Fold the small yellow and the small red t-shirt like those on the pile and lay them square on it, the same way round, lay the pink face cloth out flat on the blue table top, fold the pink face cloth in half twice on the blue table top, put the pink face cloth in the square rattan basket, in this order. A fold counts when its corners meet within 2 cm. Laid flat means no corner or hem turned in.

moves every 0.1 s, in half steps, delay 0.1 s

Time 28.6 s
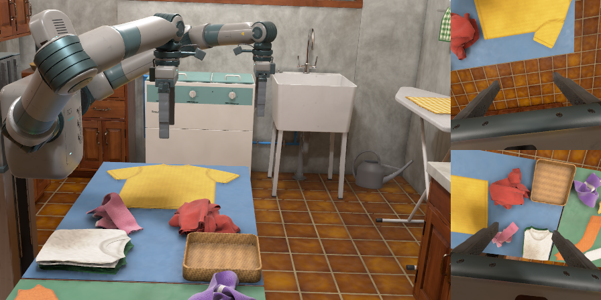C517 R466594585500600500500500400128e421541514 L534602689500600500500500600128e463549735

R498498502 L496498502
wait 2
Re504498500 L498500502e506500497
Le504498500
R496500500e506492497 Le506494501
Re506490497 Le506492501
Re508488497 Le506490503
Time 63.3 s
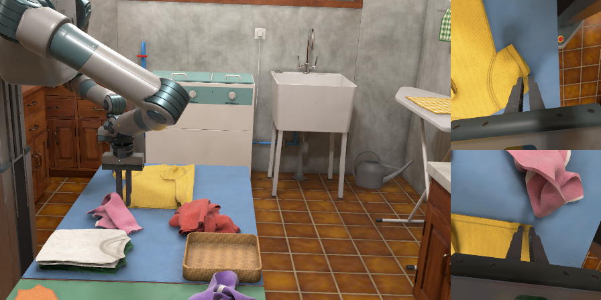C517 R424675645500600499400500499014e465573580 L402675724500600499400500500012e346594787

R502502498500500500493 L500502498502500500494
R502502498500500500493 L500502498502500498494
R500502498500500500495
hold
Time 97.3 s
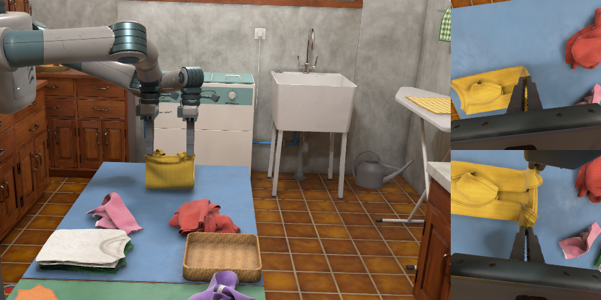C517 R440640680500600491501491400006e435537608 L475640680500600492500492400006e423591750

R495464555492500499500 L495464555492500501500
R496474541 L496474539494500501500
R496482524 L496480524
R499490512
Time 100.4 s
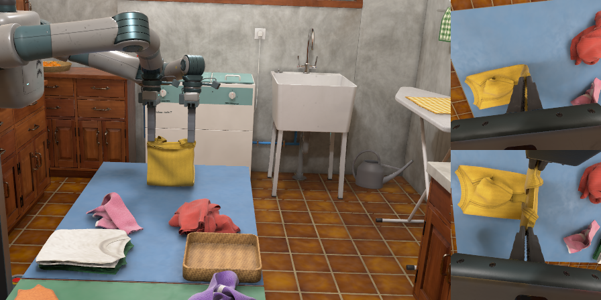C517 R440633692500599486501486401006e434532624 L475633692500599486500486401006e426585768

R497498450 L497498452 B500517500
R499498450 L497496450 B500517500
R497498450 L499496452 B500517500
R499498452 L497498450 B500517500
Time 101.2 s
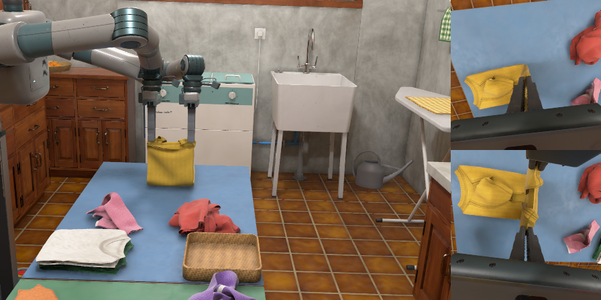C517 R440633692500599486501486401006e433530625 L475633692500599486500486401006e429584770

R498498456 L498498458 B500515500
R498498458 L498498458 B500514500
R498498460 L498498460 B500514500
R498500462 L498498460 B500514500
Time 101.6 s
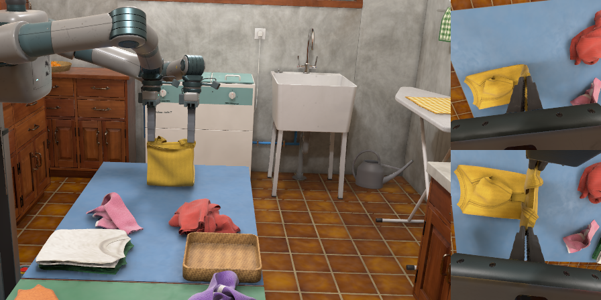C517 R440633692500599486501486401006e432529625 L475633692500599486500486401006e430584771

R496498464 L498496464 B500513500
R497498466e493496471 L499498468 B500511500
R497498468e493496473 L497498468 B500510500
R497498470e493498475 L497498472 B500510500
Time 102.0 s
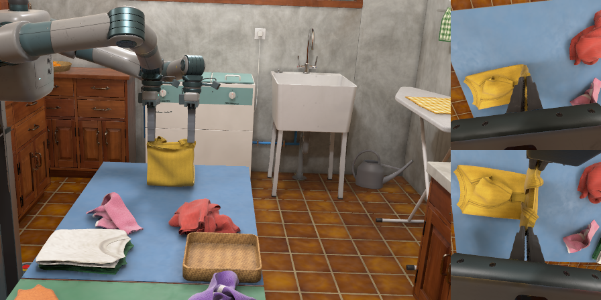C517 R440633692500599486501486401006e431529625 L475633691500599486500486401006e430583771

R497498474e494500477 L497498474 B500509500
R500498478e494500479 L498498478 B500508500
R500498480 L498498482 B500507500
R498498484 L498498484 B500506500
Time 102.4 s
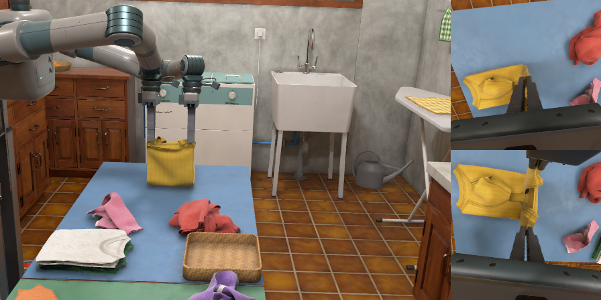C517 R440633691500599486501486401006e429528625 L475633691500599486500486401006e430582771

R497498486 L497498486 B500504500
R497498490 L497498488 B500503500
R497498492
hold
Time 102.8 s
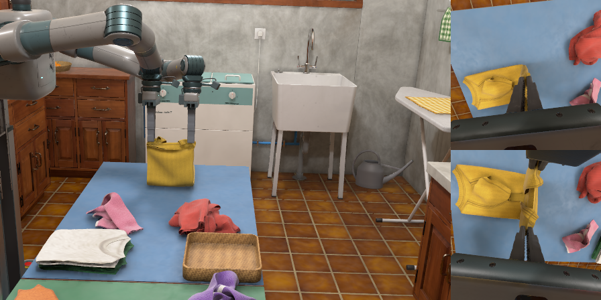C517 R440633691500599486501486401006e429528625 L475633691500599486500486401006e430582771

R498498498
hold
hold
hold
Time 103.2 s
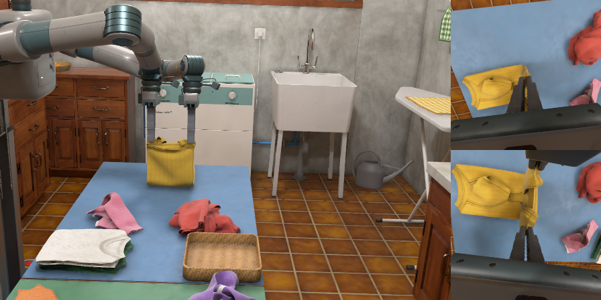C517 R440633690500599486501486401006e429528625 L475633690500599486500486401006e430582770

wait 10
R497502506 L497502506
R497506512498500500500 L497506512498500500500
R496514522496500500500 L496514522494500501500
R497522532492500499500 L497522532492500499500
R496530543490500499500 L496530543490500499500
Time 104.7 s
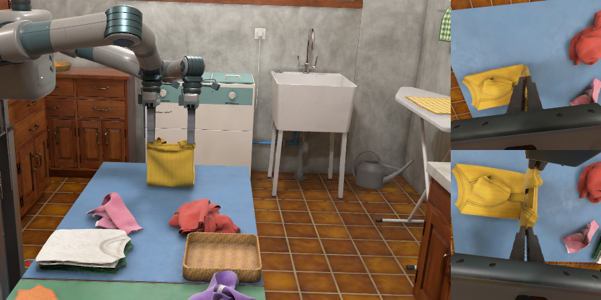C517 R440634691500599485501485401006e429529626 L475634691500599486500486401006e430583772

R497536551488500499500 L495536553488500499500
R496540557488500499500 L496540557488500499500
R496542557488500499500 L496542557486500499500
R494542557488500499500 L496542557486500501500
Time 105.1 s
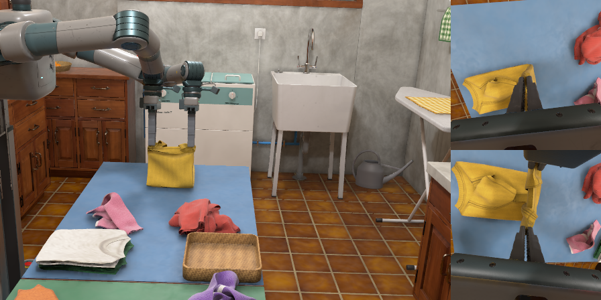C517 R440639698500598479501479402006e433533638 L475639699501598480500480402006e428589782

R494542557488500499500 L496542557486500501500
R494542557488500499500 L494542557488500499500
R496542557488500499500 L494542557488500499500
R496542557488500499500 L496542557488500499500
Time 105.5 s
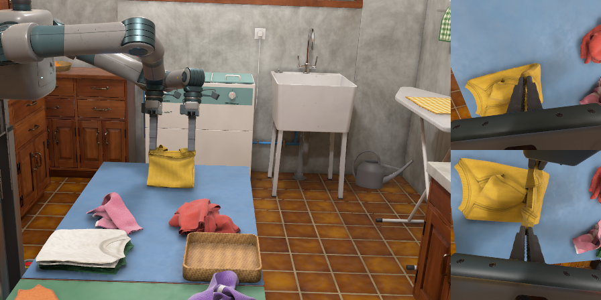C517 R439646707500596472501472404006e435539653 L474646707500596473501473404006e424595793

R496542557488500499500e497540595 L496540557486500501500
R495542555488500499495 L496540557486500499490
R495542555488500499500 L496542557486500499500
R496540557488500499500 L496542557488500499500
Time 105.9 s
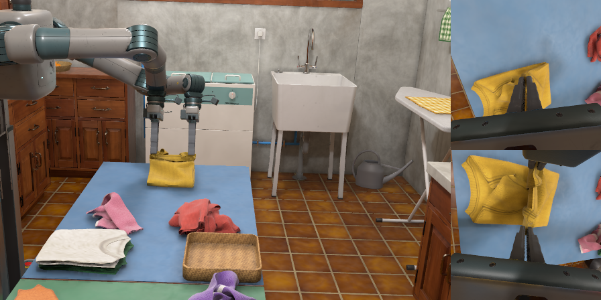C517 R439653716500594466500466406004e435545667 L474653716500594466501466406005e419600804

R496540557488500499500 L496542557488500499500
R495540555488500497500e480564582 L495540555488500499500
R495542555488500497500e477582573 L495542555486500499500
R495542555488500497500e473590569 L495542555486500499500
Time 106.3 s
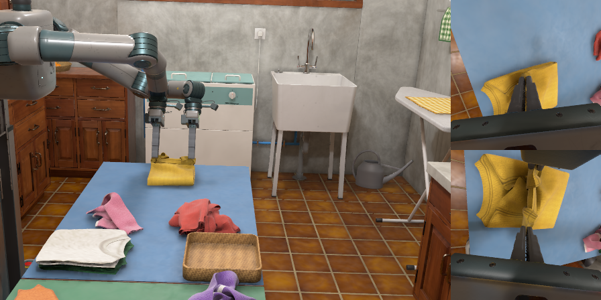C517 R438660725500591459500459409004e433553681 L474660726500591459500459409005e413605812

R495540553488500499500e469592567 L495542555486500499500
R495536547490500499500e468578562 L495536549488500501500
R496530539490498499500e467568556 L496528541
R495522529e474554539 L497520528494500501500
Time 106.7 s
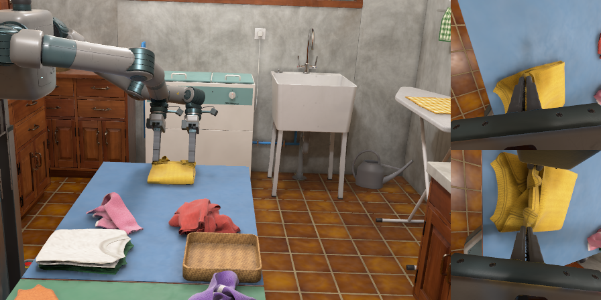C517 R438667734500588453500453412004e428566691 L473667734500588453500453412005e406609819

R496514519e481544528 L498514518496500498500
R497506508498500498500 L497508510
hold
hold
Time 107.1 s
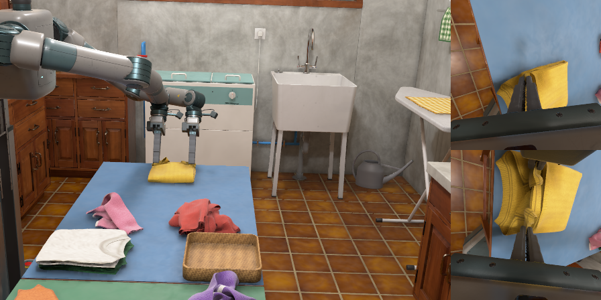C517 R438670738500587450500450413004e425573696 L473670738500587450500450413005e404610822

hold
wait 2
R499496492 L499496494
R499494488500500500512 L499492488500500500512
R498490484 L498490484
